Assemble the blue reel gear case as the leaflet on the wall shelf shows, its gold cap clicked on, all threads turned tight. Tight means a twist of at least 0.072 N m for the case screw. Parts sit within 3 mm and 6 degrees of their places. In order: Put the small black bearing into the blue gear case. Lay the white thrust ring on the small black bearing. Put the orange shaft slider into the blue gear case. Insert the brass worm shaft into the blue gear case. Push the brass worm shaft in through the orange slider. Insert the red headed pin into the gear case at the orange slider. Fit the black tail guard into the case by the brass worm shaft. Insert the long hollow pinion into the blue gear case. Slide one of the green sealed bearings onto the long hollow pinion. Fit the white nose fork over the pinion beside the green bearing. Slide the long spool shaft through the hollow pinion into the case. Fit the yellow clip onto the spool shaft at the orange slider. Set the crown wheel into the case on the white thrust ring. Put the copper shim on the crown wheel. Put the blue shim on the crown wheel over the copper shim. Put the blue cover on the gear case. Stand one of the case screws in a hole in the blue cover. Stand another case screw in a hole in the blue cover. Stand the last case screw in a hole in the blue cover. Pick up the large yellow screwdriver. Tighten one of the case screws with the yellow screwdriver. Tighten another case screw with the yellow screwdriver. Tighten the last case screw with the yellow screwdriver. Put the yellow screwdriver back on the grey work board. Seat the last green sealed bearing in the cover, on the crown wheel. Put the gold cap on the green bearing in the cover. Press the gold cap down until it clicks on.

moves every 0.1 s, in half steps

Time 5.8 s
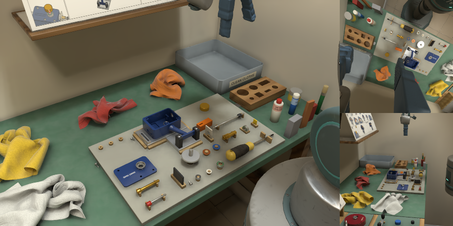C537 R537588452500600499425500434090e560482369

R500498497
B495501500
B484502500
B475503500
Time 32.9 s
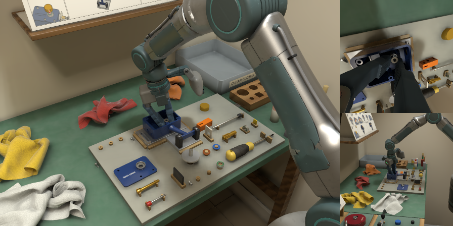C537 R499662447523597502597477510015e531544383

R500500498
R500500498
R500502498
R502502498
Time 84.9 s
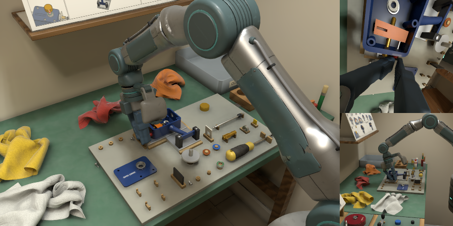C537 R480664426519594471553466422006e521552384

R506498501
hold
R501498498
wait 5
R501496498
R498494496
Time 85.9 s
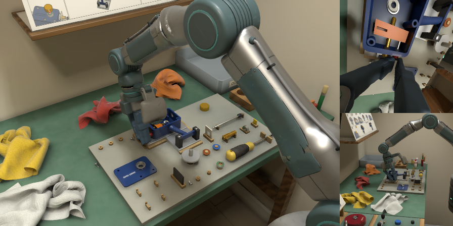C537 R480664426519594472553466422006e521552384

R496488495
R496480495
R498470496
R498466496
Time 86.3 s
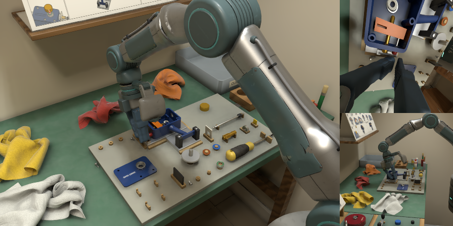C537 R479660426519594472553466422006e522551383

R499470497
R499480497
hold
R501496498
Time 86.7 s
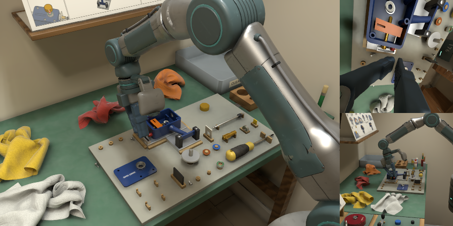C537 R479656425519594472553466422006e522549382

hold
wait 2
R510494487502500501513
R520490472505500503528
R535488448512500507500
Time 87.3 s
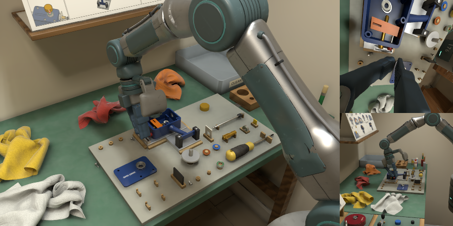C537 R480656423518595473553467422011e524546379

R549490429514500511538
R558494416516500512500
R560500413519502512504
R562502411519502512500
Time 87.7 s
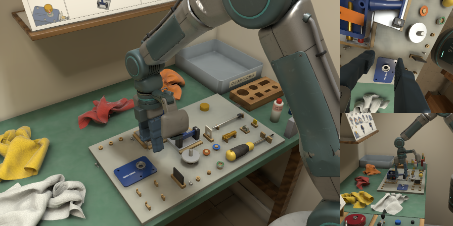C537 R491655407510598485555482418053e535529365

R562504411517500511500
R558506416515500510500
R552508427513500509500
R536508449510500507500
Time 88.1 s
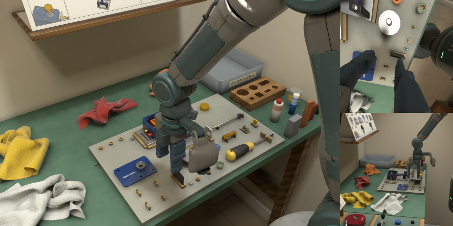C537 R503657390502600497555497417053e547519350

R520506473505500503500
R507504490
hold
R501498498
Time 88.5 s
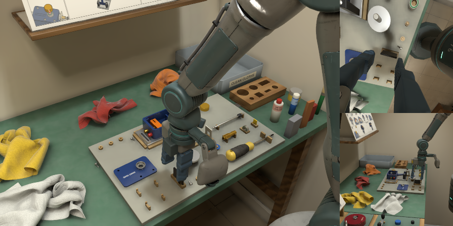C537 R506658386500600500555500417053e549518347

hold
hold
hold
R503502499499498502500
R504510501
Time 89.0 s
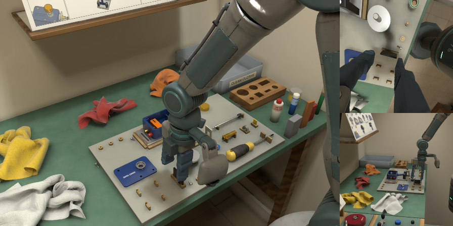C537 R506659386500600499556499417053e549518348

R504518501499498502500
R503524499
R503522499
R500516500
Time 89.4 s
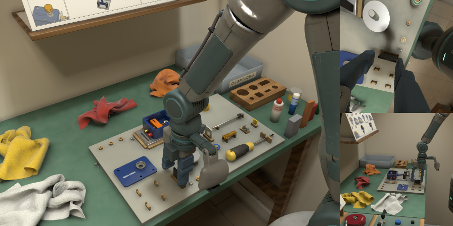C537 R506663386499600499557499418053e546520351

R500508500
hold
hold
R501498498499500502489
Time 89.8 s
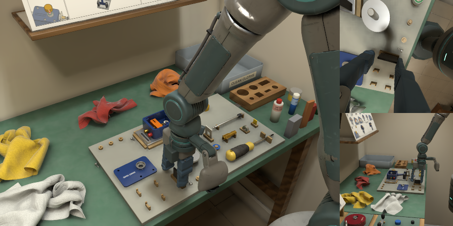C537 R506664387499600499556499417053e545520352

hold
hold
hold
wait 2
R503494499
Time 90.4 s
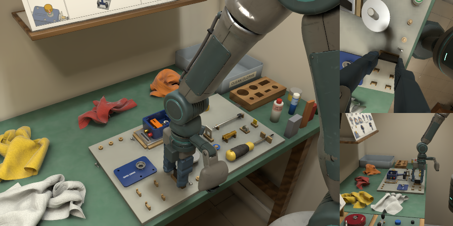C537 R506664387499600498556499417043e545520352

R502488501
R501478503
R494470508
R484466528
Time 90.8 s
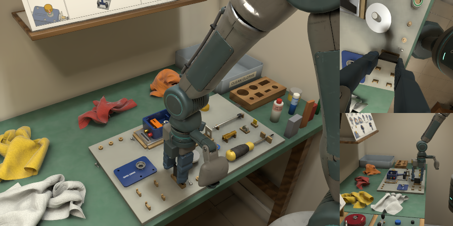C537 R505661387498600498556499417043e547519350

R469466552501500498500
R455472573
R447474585
R445476591
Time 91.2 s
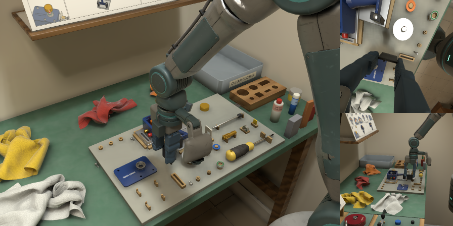C537 R498655399499600498557499418043e544522355

R444476593503500499500
R444482590
R447488585
R458504568
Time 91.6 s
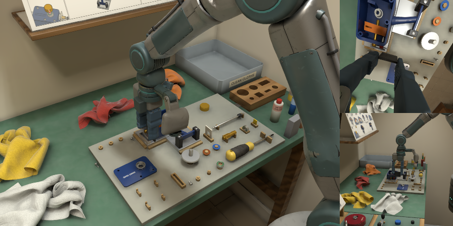C537 R485651421500600498556498417043e536529365

R473518547
R487524523
R495518507
R501508498
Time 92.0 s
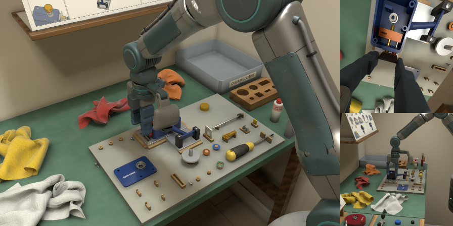C537 R481656427500600499556499417043e532534371

hold
R501498498
hold
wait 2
R501500498
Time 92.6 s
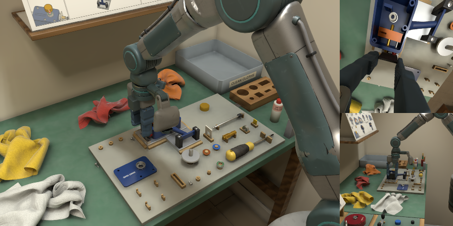C537 R481656427500600499556499417043e532534371

R501502498501502498500
R500504500
R500504500501500498500
hold
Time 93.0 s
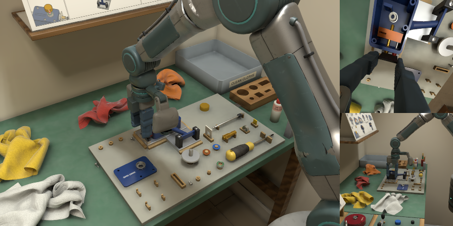C537 R481658427501600500556499417043e531535371

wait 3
R501498498
R501500498
R502502497
R501504498
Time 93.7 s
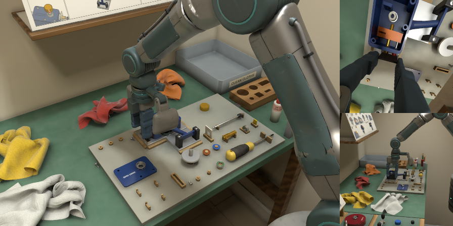C537 R481658427501600500556499417043e531535371

R501504498
R501504498
R501504498
R501504498
